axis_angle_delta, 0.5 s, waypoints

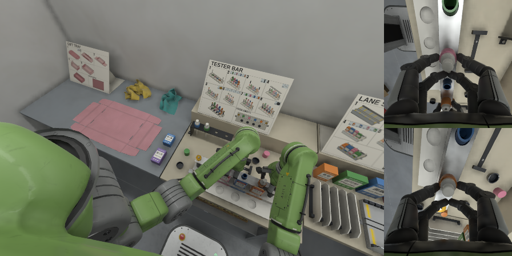R 448 -181 142, 0 0 -100, 95 30 0, 29, tips 17 -21 146, 18 23 147, -18 8 142, -18 -6 142. L 444 -20 143, 0 0 -100, 100 0 0, 30, tips 20 22 147, 18 -24 147, -18 -8 142, -18 6 142. Base. Camera 102 29 849, 55 24 -80, 40 -92 0

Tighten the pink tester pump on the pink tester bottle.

right position: 0.4 -2.0 3.0; rotation: 0.01 0.02 1.00 6.3; gripper: 4.1; thumb: 0.1 -0.7 0.0; index: 0.0 0.4 0.0; middle: 0.0 1.7 0.4; ring: 0.0 -1.9 0.4
left position: 0.3 1.8 3.9; rotation: 0.00 0.00 1.00 5.5; gripper: 4.0; thumb: -0.1 0.5 0.0; index: 0.0 -0.3 0.0; middle: 0.0 -1.7 0.4; ring: 0.0 1.8 0.4
base: 0.0 0.0 0.0
